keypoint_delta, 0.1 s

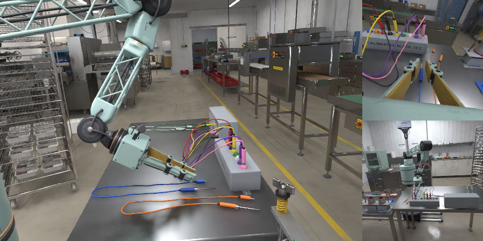R -2 406 771, 87 50 -1, -2 0 -100, 23. Base. Camera 473, -2 27 96, 100 6 0

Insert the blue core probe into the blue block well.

R497504500500500501500500501 B500500500
